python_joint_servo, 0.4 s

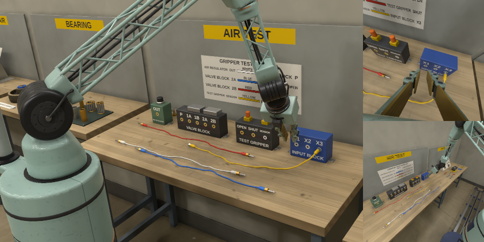R joints 28 56 107 -61 -24 26, 886 -325 133, 58 9 -81, 17 -99 1, 25. Torso joints 321. Base. Camera -595 -1039 909, 70 60 -38, 62 -78 -10
arm.servo_j([0.496, 0.970, 1.860, -1.064, -0.425, 0.458])
arm.gripper.move(0.025)
torso.move(0.321)
base.move(0.000, 0.000, 0.000)

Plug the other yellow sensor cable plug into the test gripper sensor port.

arm.servo_j([0.444, 0.968, 1.883, -1.369, -0.519, 0.530])
